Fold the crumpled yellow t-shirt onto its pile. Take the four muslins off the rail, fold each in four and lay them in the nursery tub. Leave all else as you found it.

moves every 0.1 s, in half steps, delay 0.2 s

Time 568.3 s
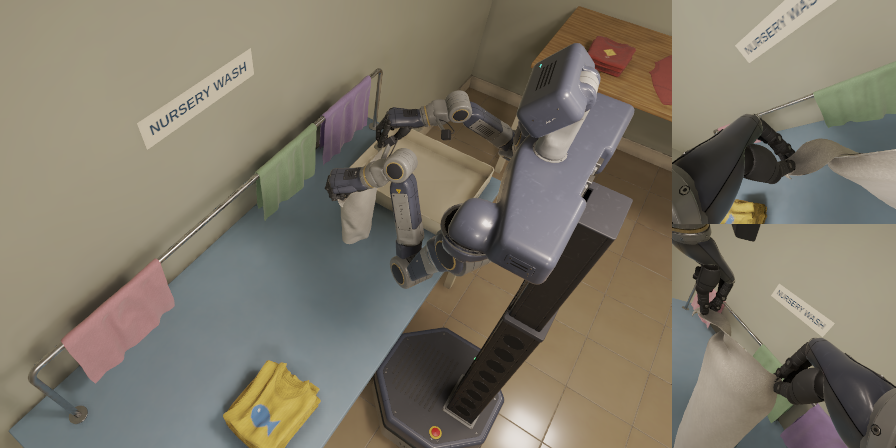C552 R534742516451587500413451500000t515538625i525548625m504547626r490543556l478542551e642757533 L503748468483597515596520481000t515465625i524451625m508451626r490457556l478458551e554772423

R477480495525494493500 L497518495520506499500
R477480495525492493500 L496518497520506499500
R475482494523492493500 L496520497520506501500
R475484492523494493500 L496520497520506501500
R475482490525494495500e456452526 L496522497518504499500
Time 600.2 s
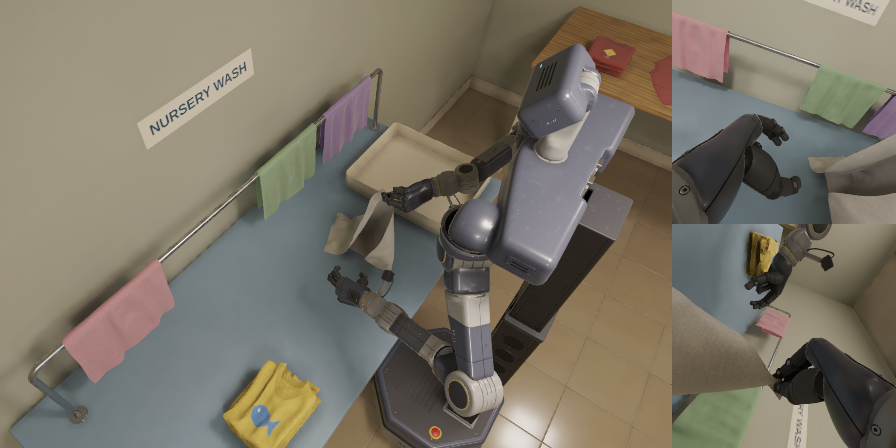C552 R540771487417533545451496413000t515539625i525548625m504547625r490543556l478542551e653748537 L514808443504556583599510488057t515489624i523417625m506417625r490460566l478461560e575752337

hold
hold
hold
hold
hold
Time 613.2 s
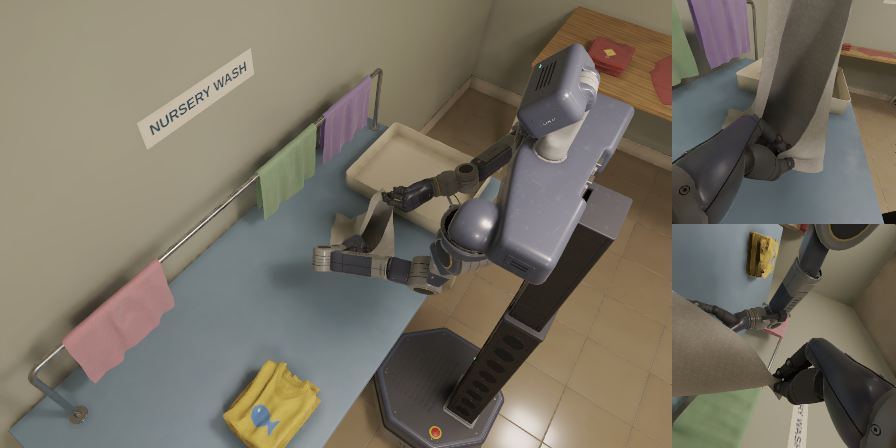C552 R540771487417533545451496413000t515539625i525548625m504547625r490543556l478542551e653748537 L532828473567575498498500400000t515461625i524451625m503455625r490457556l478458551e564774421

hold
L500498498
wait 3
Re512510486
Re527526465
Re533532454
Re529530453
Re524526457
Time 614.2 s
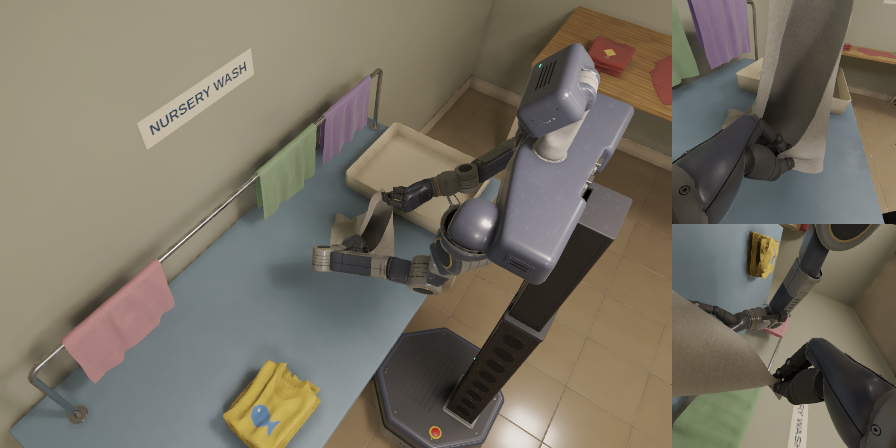C552 R540771487417534545451496413000t515539625i525548625m504547625r490543556l478542551e658752531 L532828473567575498498500400000t515461625i524451625m503455625r490457556l478458551e563774421

Re520524458
Re518520460 L500498498
R500498502495502495500 L488488484504494503500
R501496506489506490500 L473472464507486507500
R501494508485508490500 L464462453509480509500
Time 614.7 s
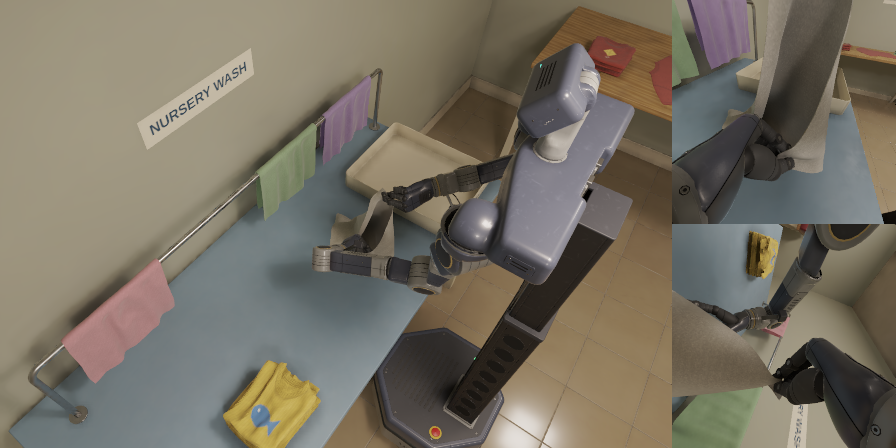C552 R540771488418535545450495414000t515539625i525548625m504547625r490543556l478542551e663758521 L531827472566575500500501400000t515461625i524451625m503455625r490457556l478458551e564775420

R503492510485510490500 L464458453509478509500
R503490510485510490500 L468456457509480507500e513506480
R502488512487510490500 L473456462509480507500e512504484
R502488512485510490500 L476454470509480509500e515506476
R502488512485508490500 L481452477509482511500
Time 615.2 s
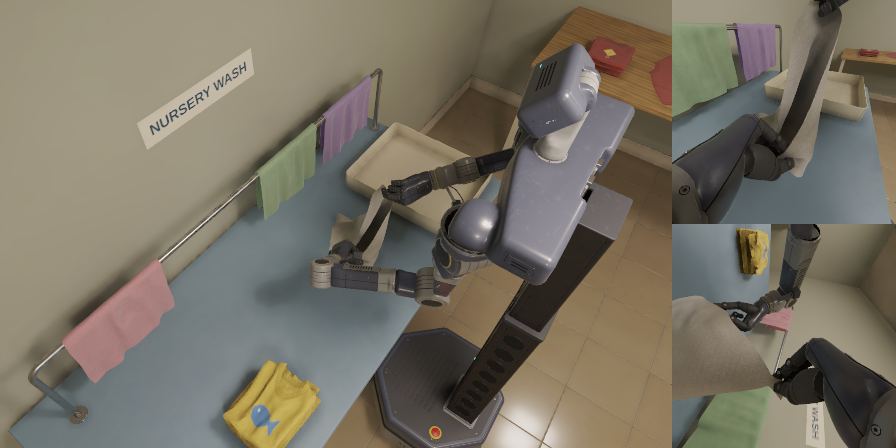C552 R540769491426549546442489419000t515539625i525548625m504547625r490543556l478542551e660757525 L521816461557580519519510402000t515461625i524451625m503455625r490457556l478458551e568777413

R504486513485508494500 L486448484508486513500
R506480513484506496500 L488446488508492515500
R506474515484506498500 L489442490508494517500
R506472515484506498500 L489440492505494519500
R506468517484504498500 L489438492505494519500
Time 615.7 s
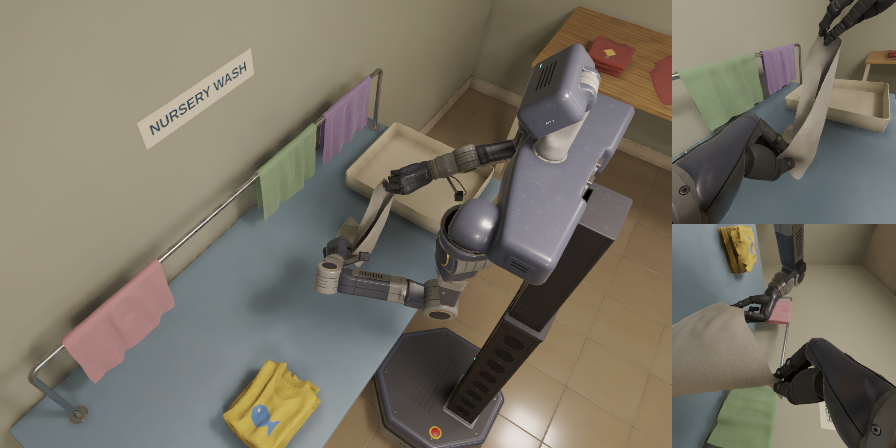C552 R541765495433561542436480426000t516539625i525548625m504547625r490543556l478542551e658754529 L515801457542585531528521406000t515461625i524451625m503455625r490457556l478458551e572779404

R506464517484504498500 L491436495507494519500
R506462515484506498500e501480518 L493434495507492519500
R508462515484506498500e503488508 L495434495507492519500
R508460513484504498500e503486510 L495434495507494519500
R508460513484504498500 L497434495507494519500
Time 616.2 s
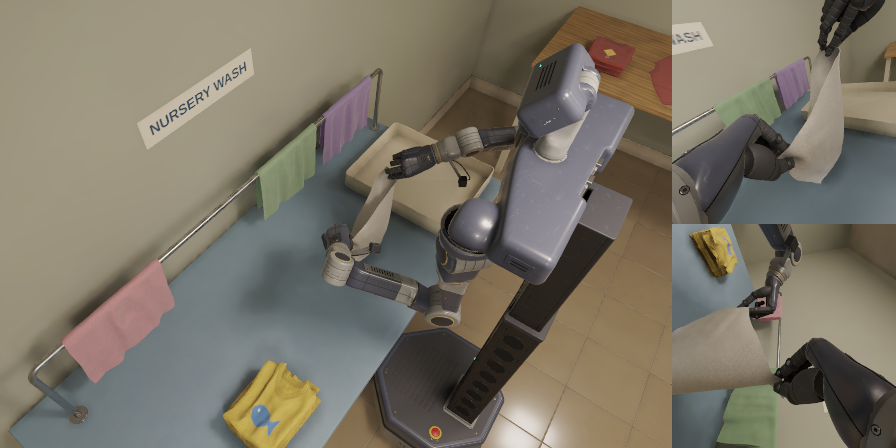C552 R543756500436569535432471433000t516539625i525548625m504547625r490543556l478542551e659748534 L512784457523589539529532410000t516461625i524451625m503455624r490457556l478458551e573779400

R508462513484506500500 L501436496507494519500
R509464511484506500500 L503438496508496517500
R509464509484504502500 L503438496508500517500e489494547
R509464511485504504500 L503438496508502517500e486492559
R508464513485506504500 L504438499508502515500e480490556
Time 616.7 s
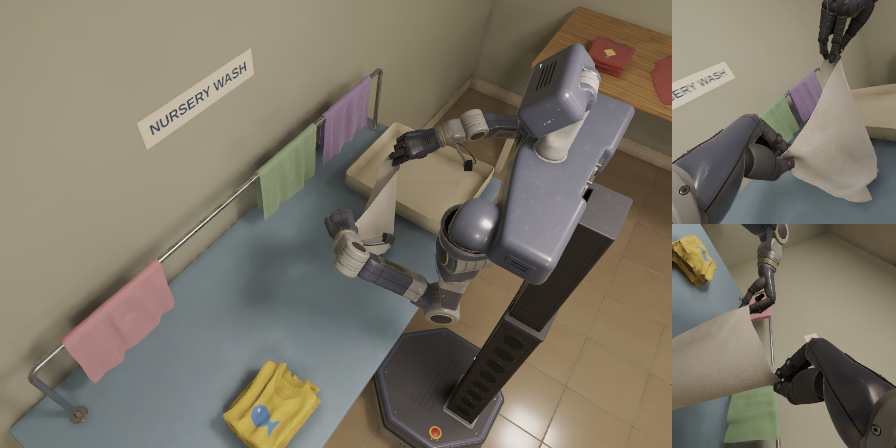C552 R545746503438574526429461441000t516539625i525548625m504547625r490543556l478542551e661742538 L511766456506589546526543413000t516461625i525451625m503456624r490457556l478458551e571778406

R509464509483506504500 L506438499508502515500e476488553
R509464509483504504500 L506438499508502515500e472490541
R509464509485504506500 L506438499508502515500e468492524
R509464509485506506500 L506438501508502515500e463492517
R509464507485506504500 L506438501508502515500e462492515
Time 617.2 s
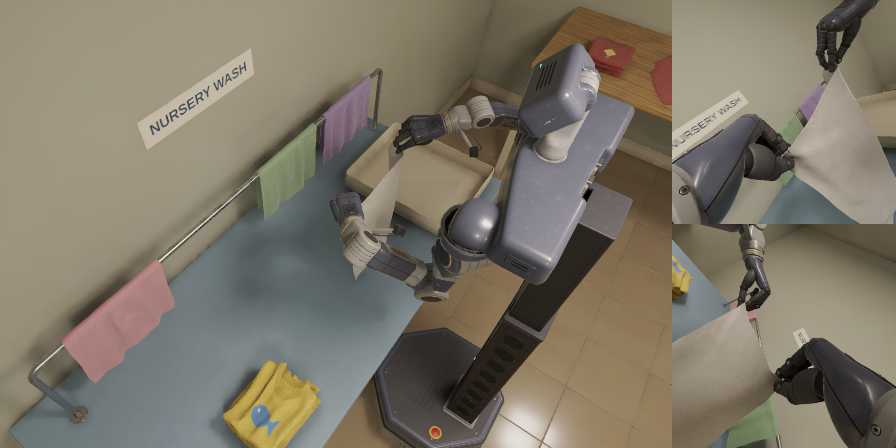C552 R547736506436575518428450452000t516539625i525548625m504546625r490543556l478542551e665738538 L512748457493585552517552417000t515461625i525450626m503456624r490457556l478458551e565776417

R507464507485504504500 L506438501510502516500e458492512
R507464507485504504500 L508438503510502516500e456490510
R507462509483504504500 L509438505508502517500e454488510
R507462509483504506500 L509436505508502517500e453484508
R509462507485506506500 L509436505510504516500e451482505
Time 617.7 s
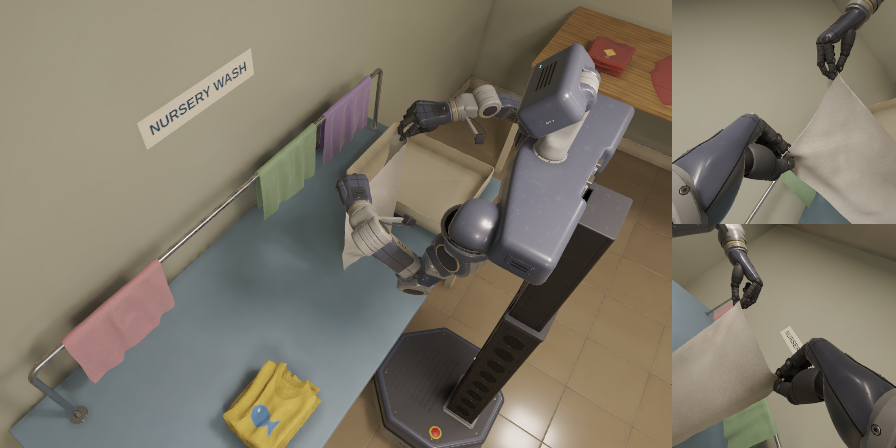C552 R549726509434574509428441464000t516539625i525548625m504546625r490543556l478542551e667736538 L513731459481579558507560421000t515461625i525450625m503456624r490457556l478458551e553773421

R509462505485506504500 L511438508510504516500e449482503
R506472501490502503500 L510458503507502511500e464488501
R502488498496500501500 L504482499
hold
hold
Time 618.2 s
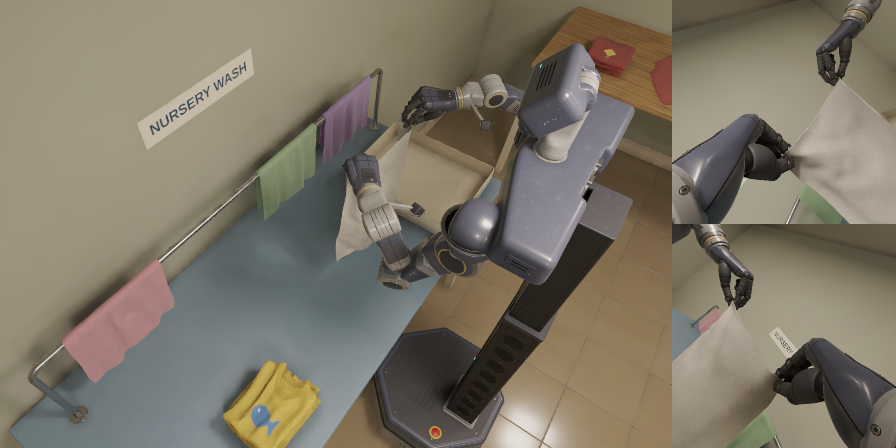C552 R550718510432573504429435473000t516539625i525548625m504546625r490543556l478542551e668735538 L515718461473573563499565424000t515461625i525451625m503456624r490457556l478458551e542769422

hold
hold
hold
R501498496
hold
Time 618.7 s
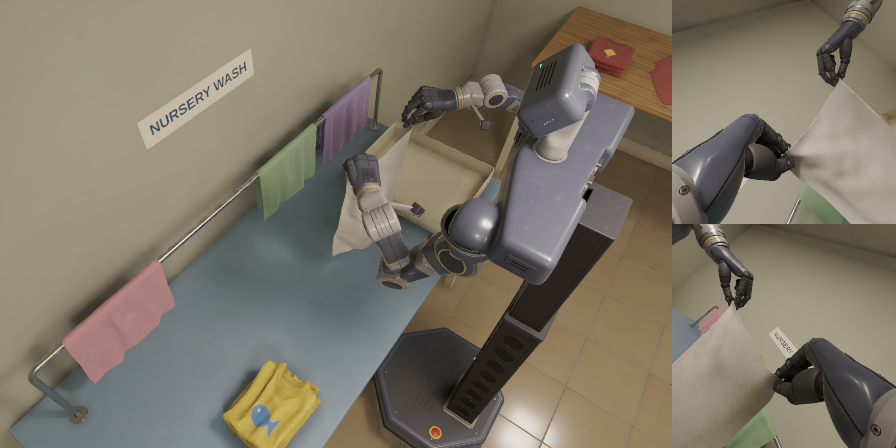C552 R550718510431573504429435473000t516539625i525548625m504546625r490543556l478542551e668735538 L515718461473573563499565424000t515461625i525451625m503456624r490457556l478458551e542769422

R501500496
hold
hold
hold
hold
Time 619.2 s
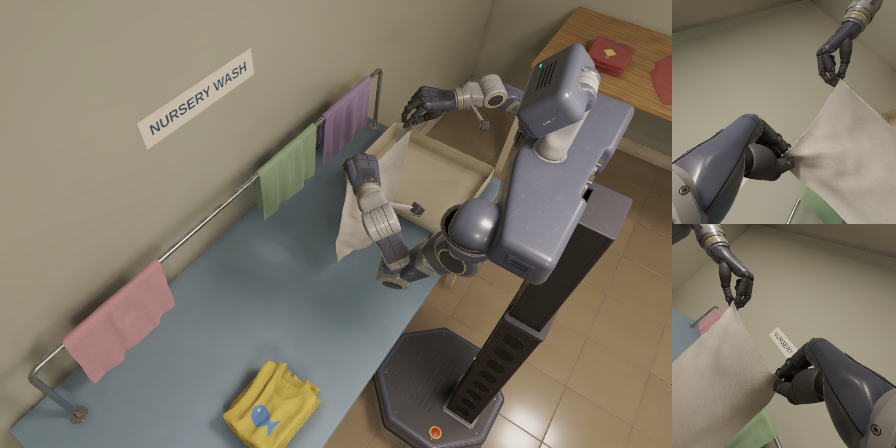C552 R550718510431573504429435473000t516539625i525548625m504546625r490543556l478542551e668735538 L515718461473573563499565424000t515461625i525451625m503456624r490457556l478458551e542769422

hold
hold
hold
hold
hold
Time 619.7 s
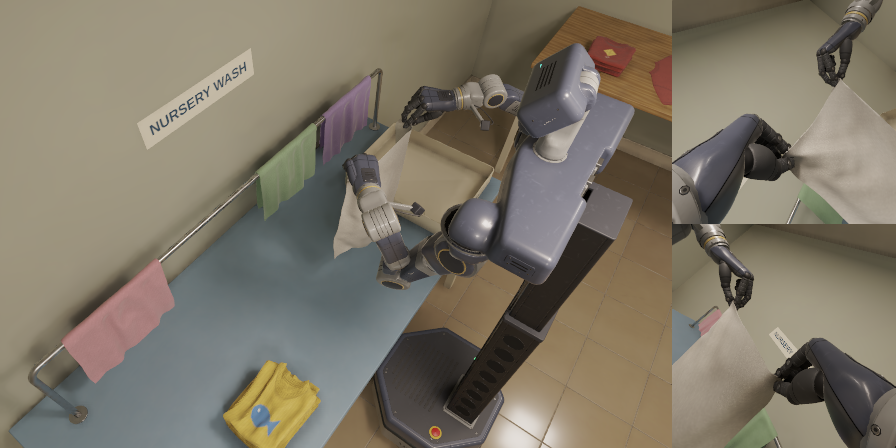C552 R550718510431573504429435473000t516539625i525548625m504546625r490543556l478542551e668735538 L515718461473573563499565424000t515461625i525451625m503456624r490457556l478458551e542769422

R500504498 L500504498e502506498
R500516498e498518502 L500516498e502518498
R503530496e498534500 L503532496e502532500
R503542496e500544498 L503544496e506544497
R500550498e501550494 L500552498e516552490
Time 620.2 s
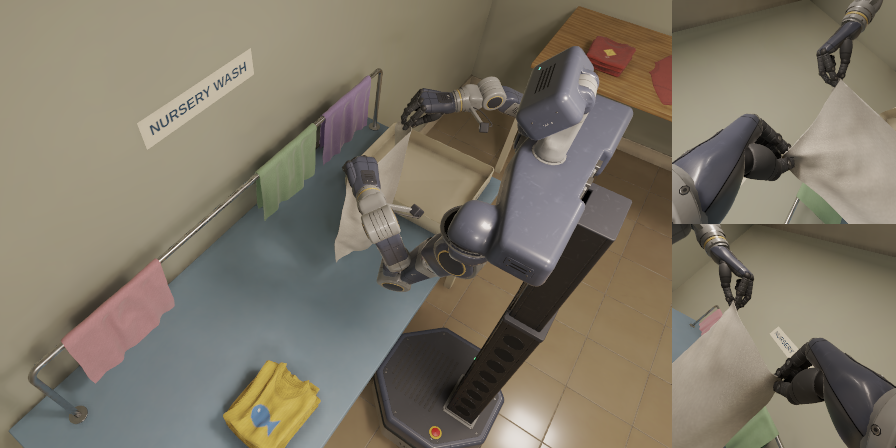C552 R550722510432573504429435473000t516539625i525548625m504546625r490543556l478542551e668739537 L515722461473573563499565424000t515461625i525451625m503456624r490457556l478458551e543773422

R500546498e501546496 L500546498e509546493
R502538498e500540500 L501538496e500540500
R503536496e500538502 L501536496e498538502
R503538496e500538502 L501536496e498538500
R500536498e498538502 L503536496e498538502
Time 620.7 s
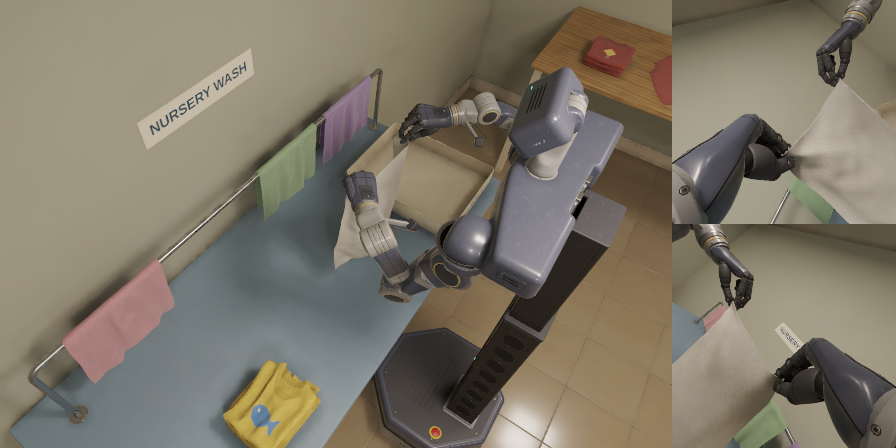C552 R550735510431573504429435473000t516539625i525548625m504546625r490543556l478542551e668751536 L514735461473573563499565424000t515461625i525451625m503456624r490457556l478458551e545786420

R500536498e498538502 L503538496e500540500
R502536498e500538502 L500538498e500540500
R503538496e500538500 L500538498e500540502
R501536496e497536504 L503534496e495536503
R500526498e497528510 L503526496e484530510
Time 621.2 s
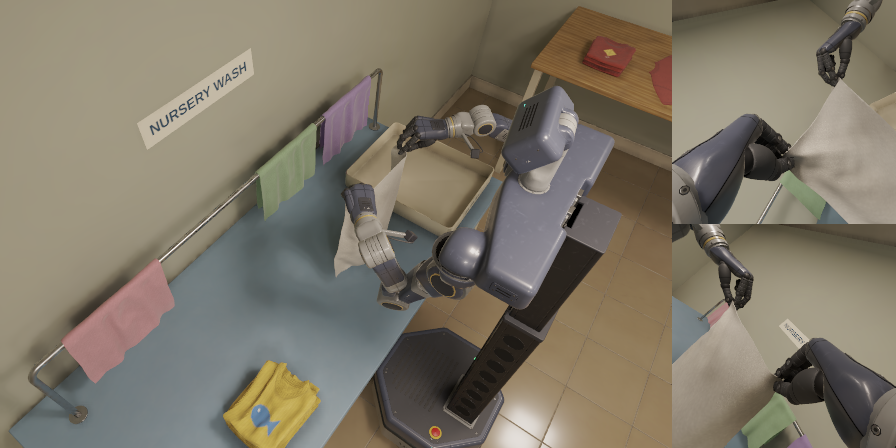C552 R550746510431573504429435473000t516539625i525548625m504546625r490543556l478542551e668762537 L515746461473573563499565424000t515461625i525451625m503456624r490457556l478458551e545796420

R502512498e497516510 L500514498e484516512
Re497504504
L501498496
hold
hold
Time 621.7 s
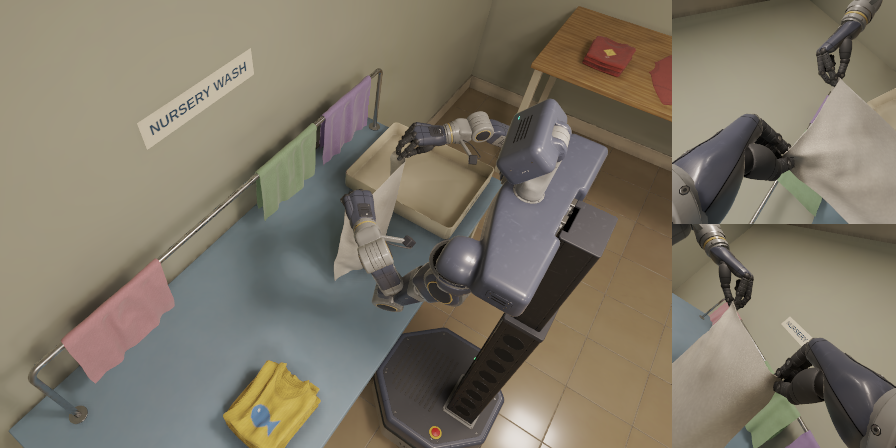C552 R550749510432573504429435473000t516539625i525548625m504546625r490543556l478542551e668766538 L514749461474573563499565424000t515461625i525451625m503456624r490457556l478458551e542800422

R500500498
hold
hold
hold
hold
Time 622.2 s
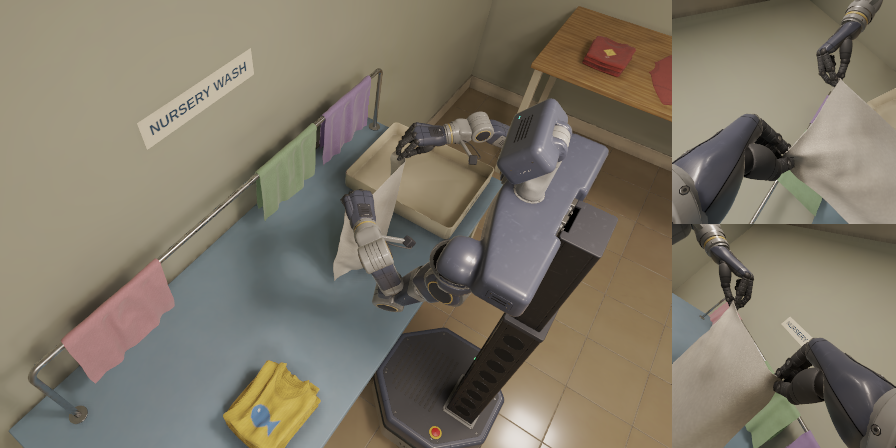C552 R550749510431573504429435473000t516539625i525548625m504546625r490543556l478542551e668766538 L514749461473573563499565424000t515461625i525451625m503456624r490457556l478458551e542800422

hold
hold
hold
hold
hold
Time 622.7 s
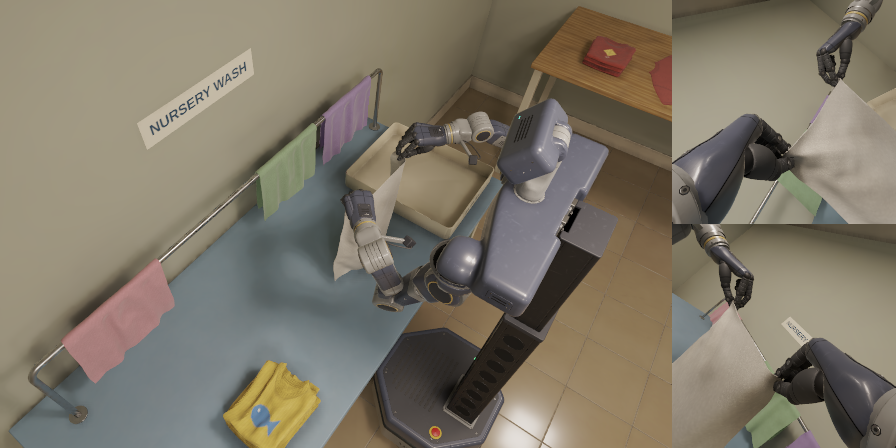C552 R550749510431573504429435473000t516539625i525548625m504546625r490543556l478542551e668766538 L515749461473573563499565424000t515461625i525451625m503456624r490457556l478458551e542800422

hold
R500502498 L500504498
R491522505501492504500 L492524501503508505500
R484544514503486506500 L483546506505514507500
R479552517503486505500 L476554511503514505500
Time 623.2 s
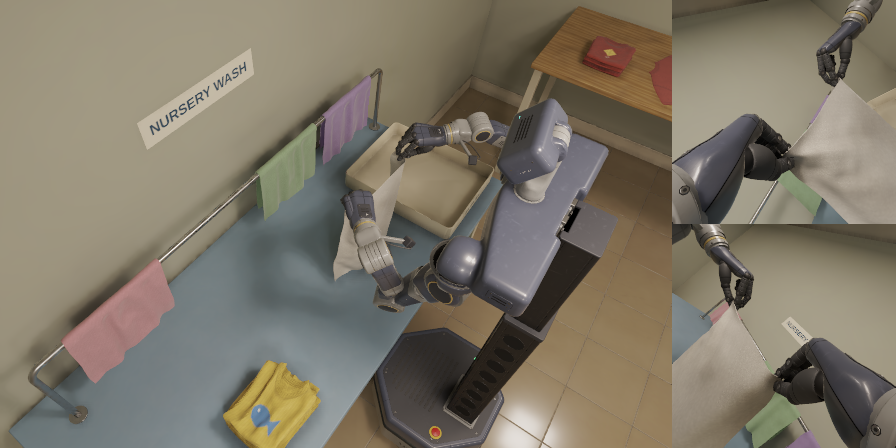C552 R549752511431572502431434471000t516539625i525548625m504546625r490543556l478542551e668768536 L514751461474572564496566425000t515461625i525451625m503456624r490457556l478458551e545802420

R475550519504488503500 L474552513501514504500
R473550518504488499500 L472550514499512504500
R473548520505490497500e477516503 L470548516498508502500
R473546520503492496500e477512505 L469546518496506501500
R473546520503494496500 L469544518494506501500
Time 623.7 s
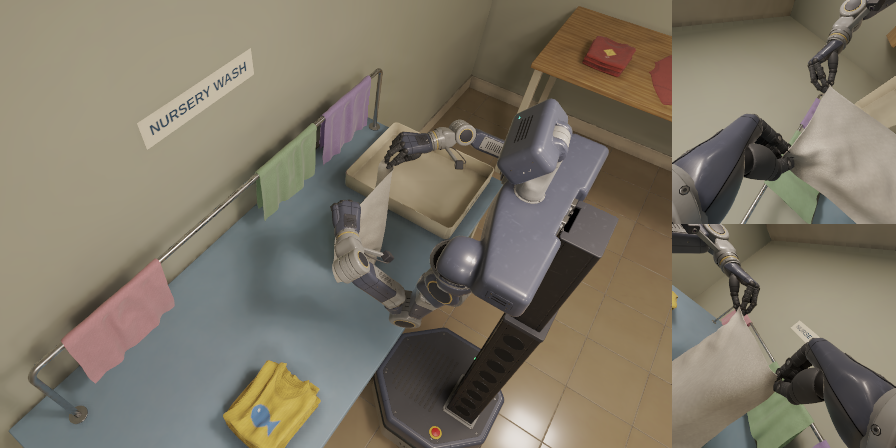C552 R541766516430571496436434461000t516539625i525548625m504546625r490543556l478542551e664778533 L506766466480571568485566426000t515461625i525450625m503456624r490457556l478458551e554807413

R471544520503496494500 L469544518494504499500
R469542522501498492500 L467544520494502497500
R468542524499498492500 L467542522494502497500
R468542526499498494500 L465540521494502497500
R468540526501500494500e468500514 L465540521494500497500
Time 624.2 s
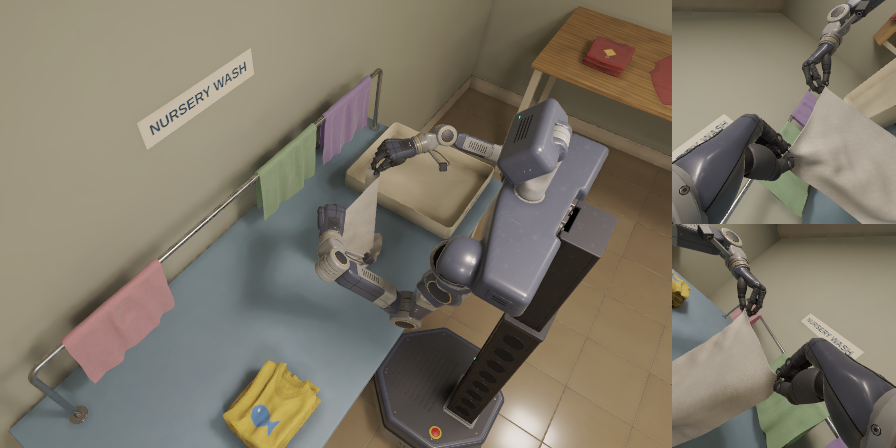C552 R533779522434575494433438459000t516539625i525548625m504546625r490543556l478542551e656781535 L498779472484575564483562424000t515461625i525450626m503456624r490457556l478458551e554807413

R466538524501500494500e465496517 L465540521494500497500
R466538524501498492500 L465540521492502499500
R466538526501498492500 L463538521492500499500
R466538526501500494500 L463538521494500499500
R466538526501500496500 L465538521496500499500
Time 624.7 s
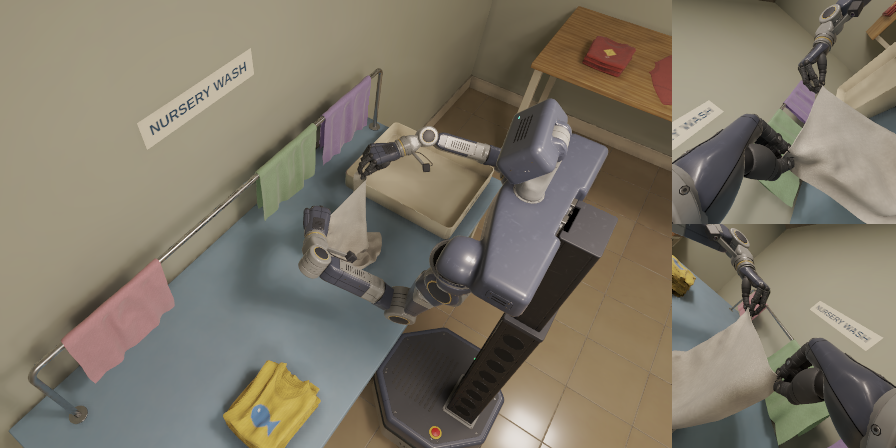C552 R523791529439579492430442458000t516539625i525548625m504546625r490543556l478542551e646781538 L488791479486579560483557420000t515461625i525450626m503456624r490457556l478458551e550805416

R466538526501500496500 L465538521494500499500
R466538526501500494500 L465536521494500499500
R466538528503500494500e458494510 L463536521494500499500
R466536528503500494500e456492510 L463538521496500499500
R466536528501500494500e453496506 L462536523496500499500
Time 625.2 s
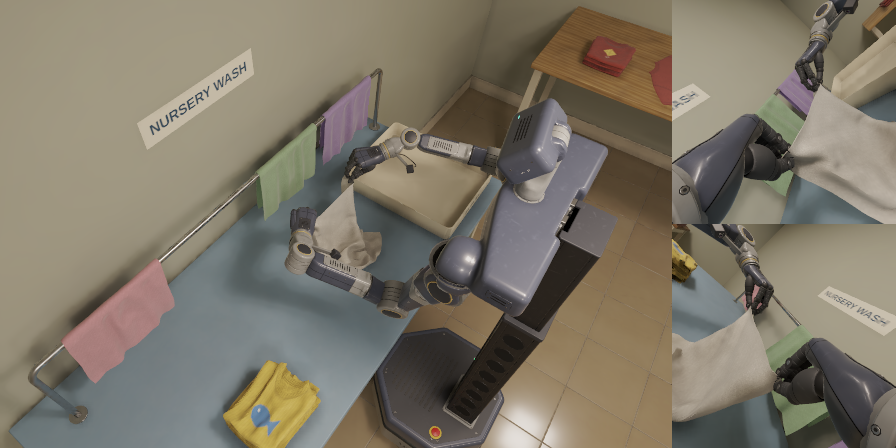C552 R513803536443582492427446457000t516539625i525548625m504546625r490543556l478542551e635782539 L478803486488582556483554417000t515461625i525450626m503456624r490457556l478458551e545802419

R466536526501498496500e451496503 L462536523494500499500
R464536527503500496500 L462536523494500499500
R466532526503500494500 L465532521494500499500
R482516516 L476518511
R495500505
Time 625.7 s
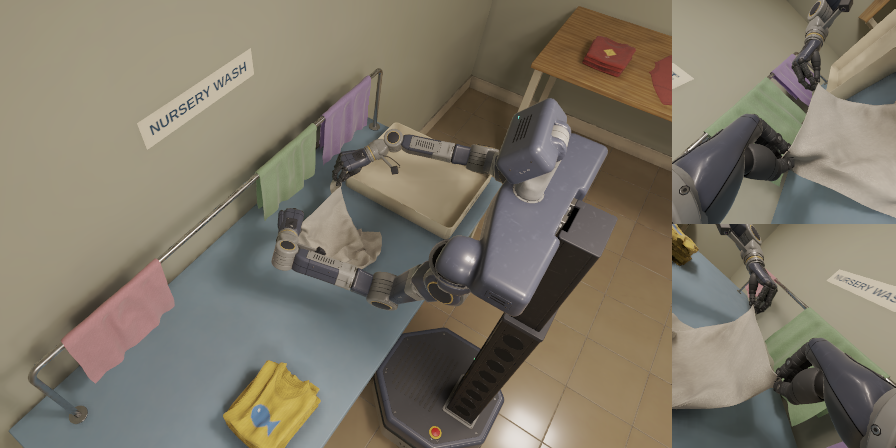C552 R503814543448585492425450456000t516539625i525548625m504546625r490543556l478542551e622781540 L468814493490585551484550415000t515461625i525450626m503456624r490457556l478458551e537797423

hold
hold
hold
hold
R513472496500502502500 L510472489502498500500
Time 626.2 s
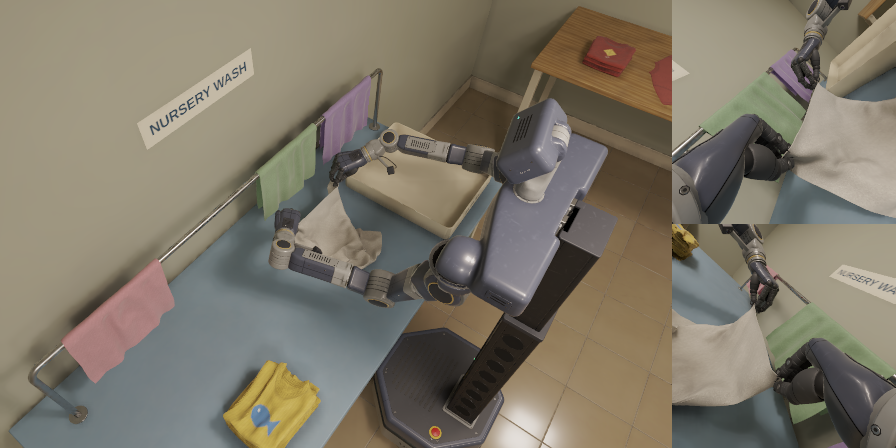C552 R503815543448585493425451456000t516539625i525548625m504546625r490543556l478542551e621781540 L467815494489585551484549415000t515461625i525450626m503456624r490457556l478458551e536797424

R524446487499502506500 L521446481506498503500
R531436482501502506500 L530438476506498503500
R533436480501502506500e537486511 L530438474506498501500e516506502
R531438482499502506500e537484511 L528440476506498501500
R531442482499502506500e535486509 L527442478504498501500
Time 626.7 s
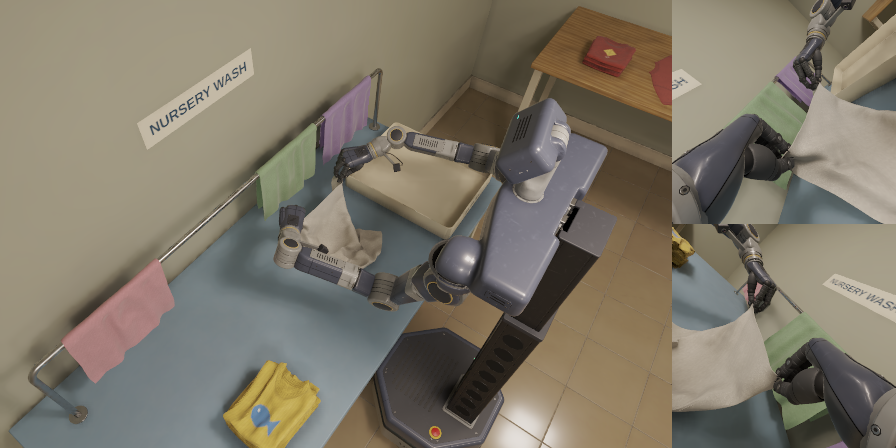C552 R508804540445583494426448457000t516539625i525548625m504546625r490543556l478542551e630780541 L473803490487583554485552416000t515461625i525450626m503456624r490457556l478458551e541799423

R531442482499502504500e535488507 L528444476504498501500
R533440480499502504500e533486507 L528442474506498501500
R535440479499502506500e534486505 L530442472506498501500
R535442479499502506500e534486505 L532444472506498501500
R535444479499502506500e532484504 L532444472506498501500
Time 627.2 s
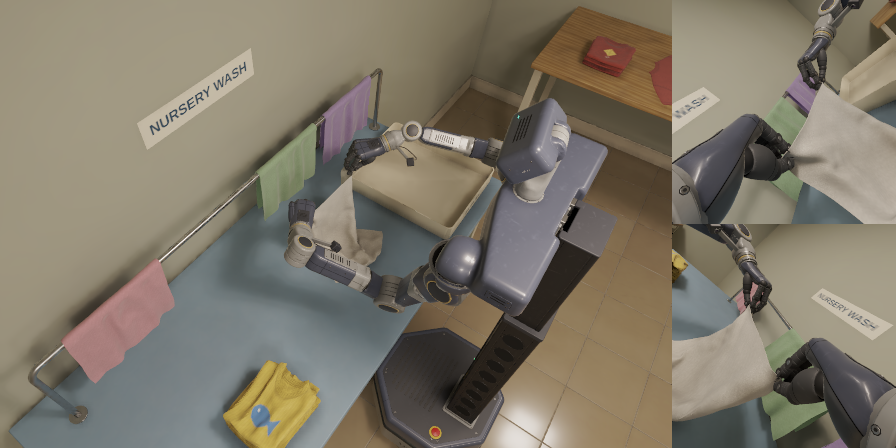C552 R516789534440580494428444459000t516539625i525549625m504546625r490543556l478542551e640777543 L480789484485580558486556418000t515461625i525450626m503456624r490457556l478458551e544801421

R535444479501502506500e532482504 L532444472504498501500
R535442479501502504500e530480504 L532444472504498501500
R536440477499502504500e530480504 L532442472506498501500
R536440475499502506500 L534442470506498501500
R538442475499502506500 L536442471504498501500
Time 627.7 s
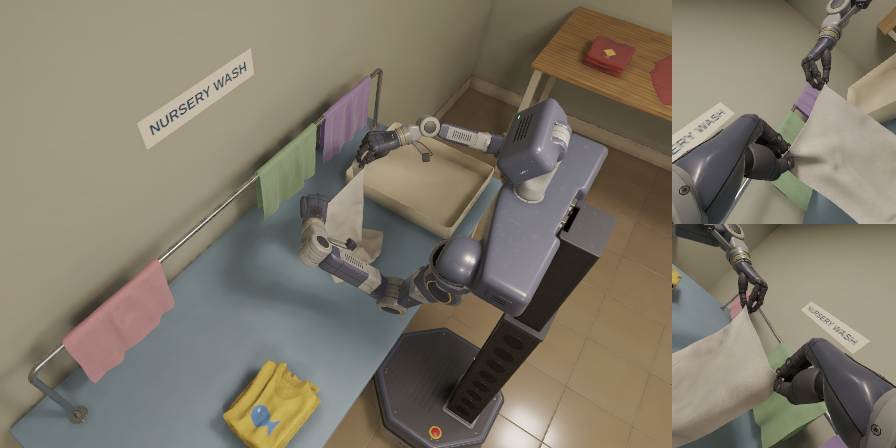C552 R525774528437577495430440461000t516539625i525549625m504546625r490543556l478542551e649772544 L489774478482577561487560421000t515461625i525450626m503456624r490457556l478458551e546802421

R540444475501502504500 L537444469504498503500
R540446475501502504500e530474502 L537448469506498503500
R540448473501502504500e533476498 L537450469506498501500
R540452471499502506500e531484492 L539454467504498501500
R543460470499502506500 L541460465504498501500
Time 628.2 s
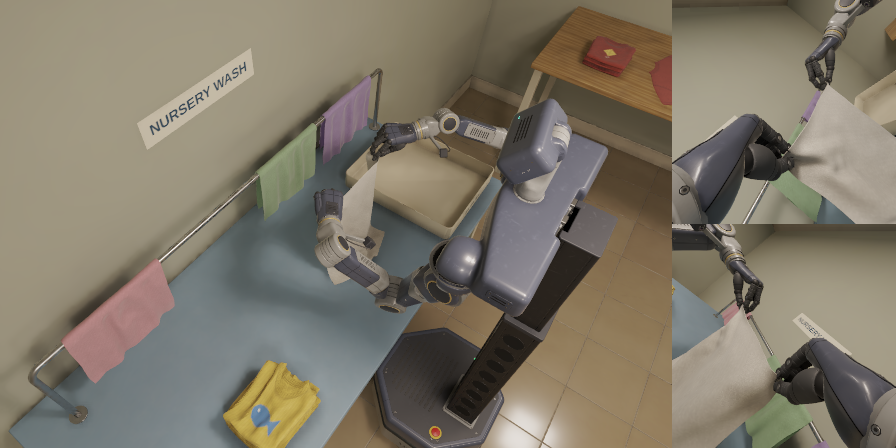C552 R535760522433574497432437462000t516539625i525549625m504546625r490543556l478542551e657766543 L499760471480574564487563424000t515461625i525450626m503456624r490457556l478458551e544801422

R545466468499502504500 L541466465504498501500
R547470466501500504500 L543470464506500501500e488502486
R549472466501498504500 L548474462e486506470
R552476463499498504500 L550476460504502501500e487508462
R554478461501498504500 L552478459504502501500e489508460
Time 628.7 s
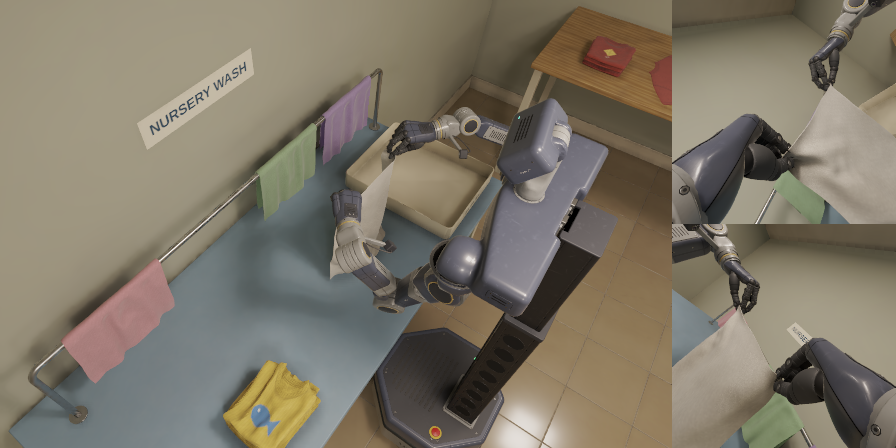C552 R546751514429571498435434463000t516539625i525549625m504546625r490543556l478542551e667766538 L511751463478571567487566426000t515461625i525450626m503456624r490457556l478458551e542801419

R556482459501498504500 L554484457504502501500e492510458
R552486463499498504500 L552488459504502503500e494508459
R534492476500500502500 L532492474e495504475
L512498489e497500492
L502500498500500498500
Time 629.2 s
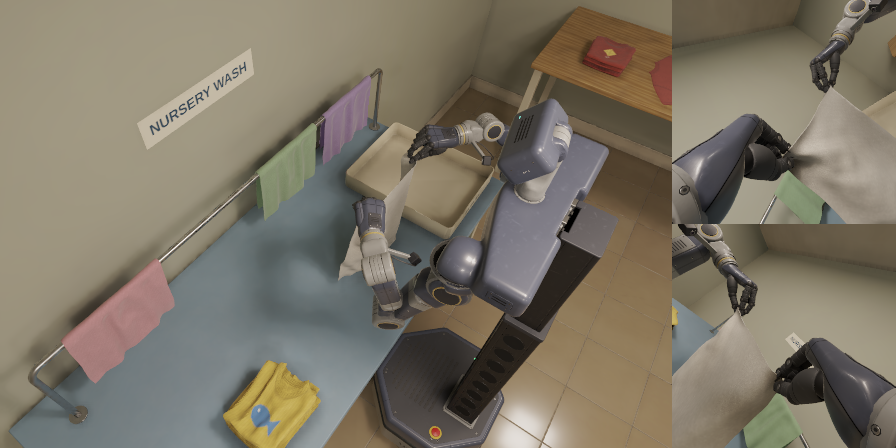C552 R559747504427568497438431463000t516539625i525549625m505546625r490543556l478542551e677770527 L523747454477568570485568429000t515461625i525450626m503456624r490457556l478458551e540803409

R500500500
L501498496
hold
hold
hold
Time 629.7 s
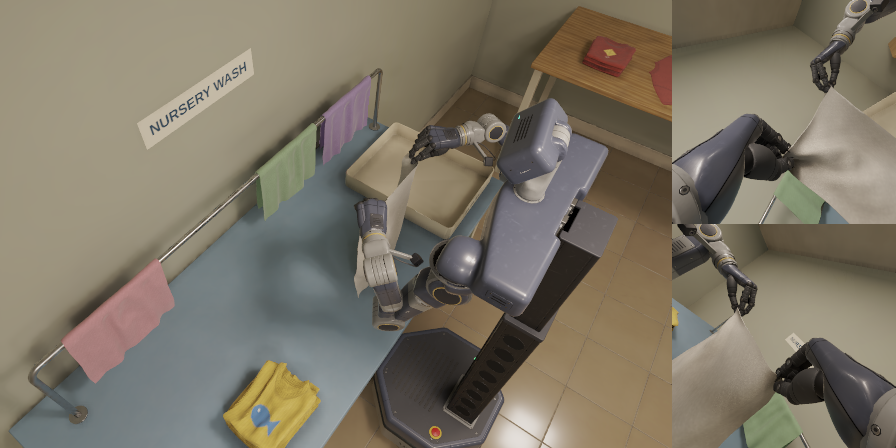C552 R559747504427568497438431463000t516539625i525549625m505546625r490543556l478542551e677770528 L523747454478568570485568429000t515461625i525450626m503456624r490457556l478458551e541804409

hold
hold
hold
hold
hold
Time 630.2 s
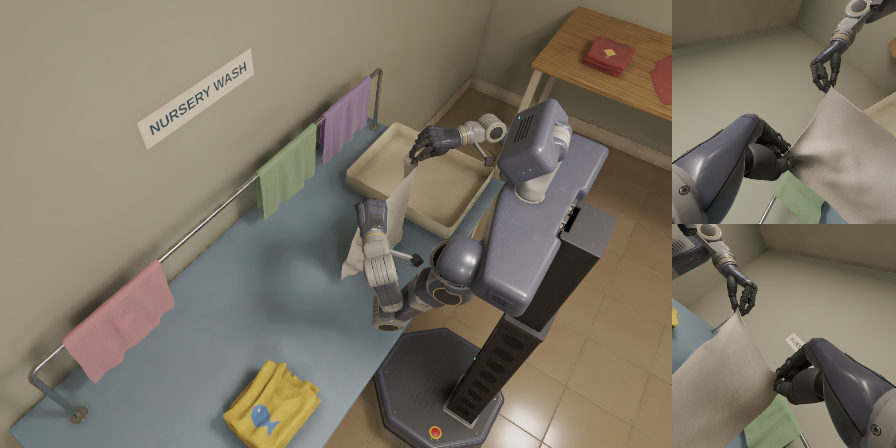C552 R559747504427568497438431463000t516539625i525549625m505546625r490543556l478542551e677770528 L523747454478568570485568429000t515461625i525450626m503456624r490457556l478458551e541804409

hold
hold
hold
hold
hold
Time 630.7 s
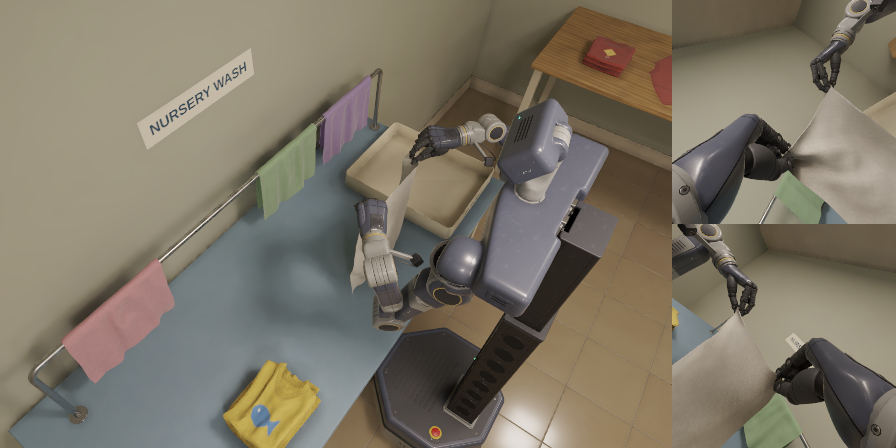C552 R559747504427568497438431463000t516539625i525549625m505546625r490543556l478542551e677770528 L523747454478568570485568429000t515461625i525450626m503456624r490457556l478458551e541804409

hold
hold
hold
hold
hold
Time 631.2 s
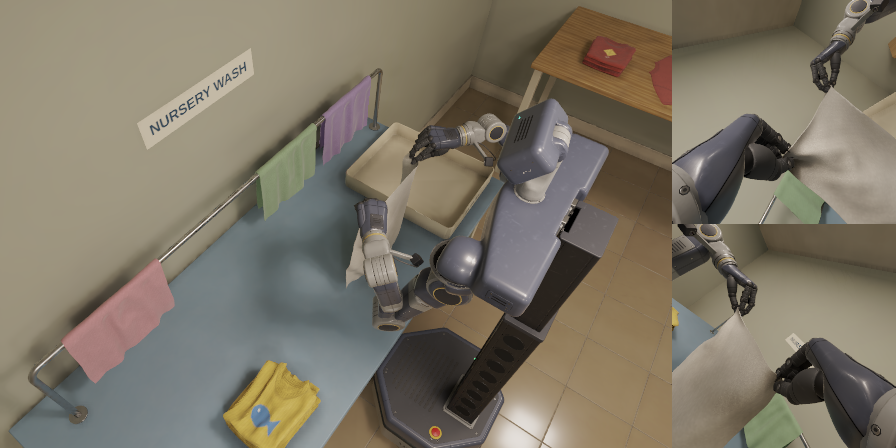C552 R559747504427568497438431463000t516539625i525549625m505546625r490543556l478542551e677770528 L523747454478568570485568429000t515461625i525450626m503456624r490457556l478458551e540804409

hold
hold
hold
hold
hold
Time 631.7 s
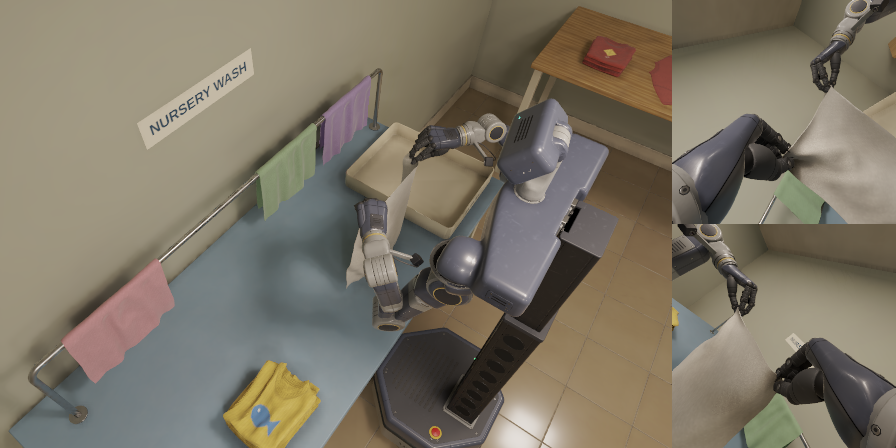C552 R559747504427568497438431463000t516539625i525549625m505546625r490543556l478542551e677770528 L523747454478568570485568429000t515461625i525450626m503456624r490457556l478458551e540804409

hold
R486518510 L485518508
R471538522500500498500 L469538520498500498500
R462542527499500496500e476512515 L462544525
R460538529e475506519 L458538525498498498500
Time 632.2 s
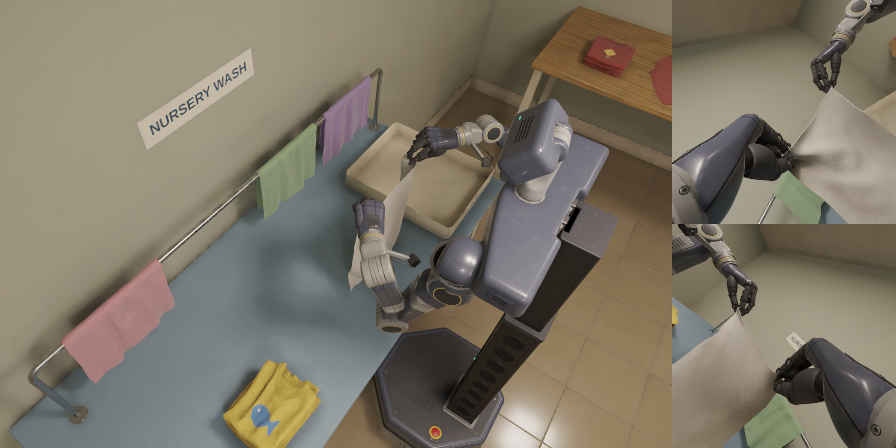C552 R556752507427568497437432463000t516539625i525549625m505546625r490543556l478542551e675773528 L520752456479569570486568428000t515461625i525450626m503456624r490457556l478458551e546806407

R460534529500500498500e471506520 L458534526496500499500
R460530529501498496500 L456530528
R457528530503498496500 L454526528498502500500
R455526534503498496500 L453526530496502499500
R453526534 L451526530
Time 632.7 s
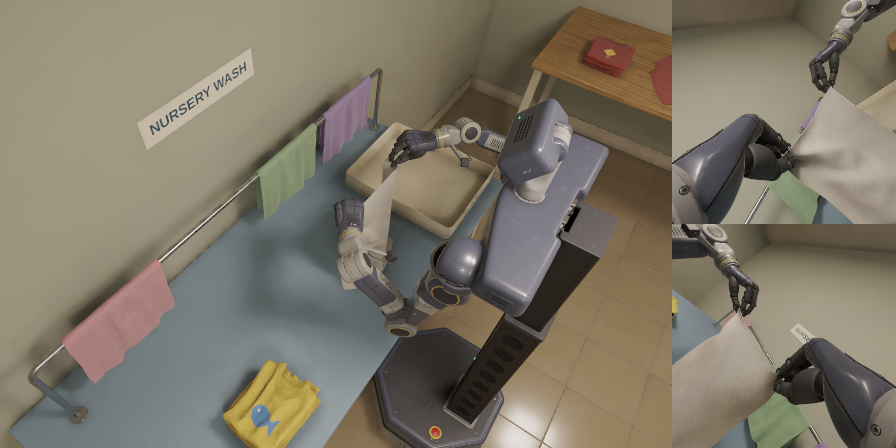C552 R544761515429571496436433462000t516539625i525549625m505546625r490543556l478542551e666774534 L508761465480571568486567427000t515461625i525450626m503456624r490457556l478458551e550807407

R455526532503498496500e459500523 L452526528496500499500
R457526532503498496500e460496523 L454526528496502499500
R457528532501500496500 L456528528496502499500
R457530532499500494500 L456532528494500499500
R457532532501498494500 L456532528494500497500
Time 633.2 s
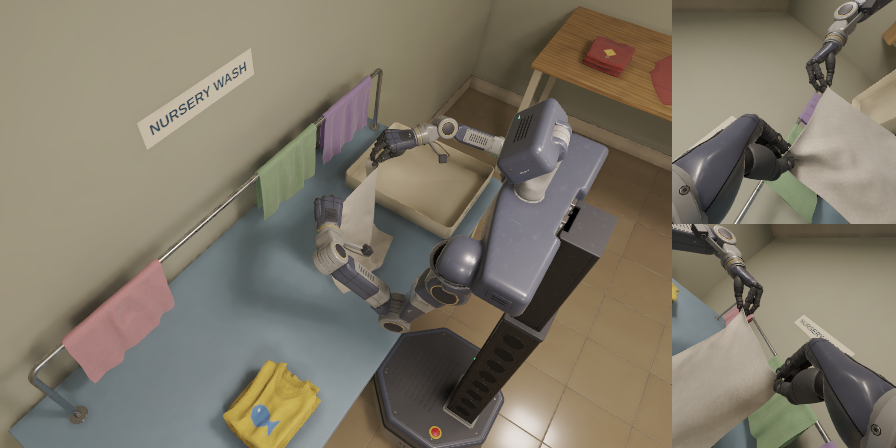C552 R530770524432573495434436461000t516539625i525549625m504546625r490543556l478542551e654775540 L495770474483573566485564425000t515461625i525450626m503456624r490457556l478458551e545805410

R459534531501498494500 L456532526496500497500
R460534529501500494500e460500511 L456534524494500499500
R462534529501500496500e460500511 L458536525494502499500
R464536529501500494500 L460538525494502499500
R464540527501500494500 L462540523494500499500
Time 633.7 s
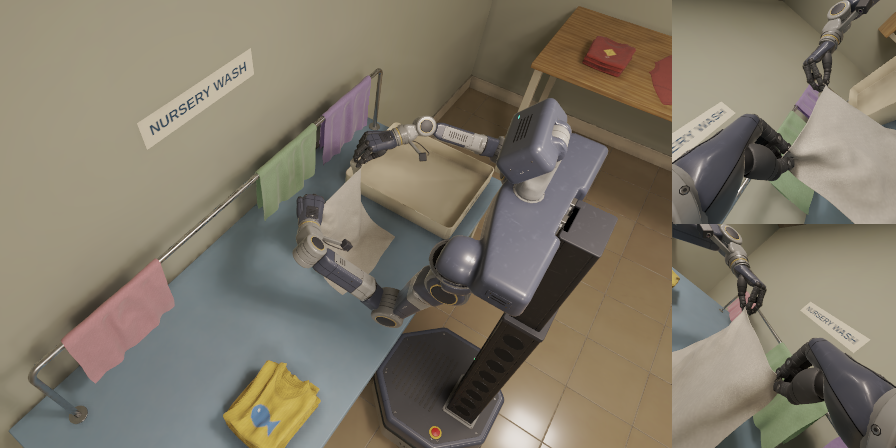C552 R519781533437577493431440460000t516539625i525549625m504546625r490543556l478542551e642776543 L483780482485577562485560421000t515461625i525450626m503456624r490457556l478458551e541803413

R466542528503498494500 L462542523494500499500
R468544526503498494500 L463544521494500499500
R468544526503500494500 L465544519494500501500
R471546522503500494500e460500500 L467546518494500501500
R473546520501498494500e462498499 L472548516494502499500
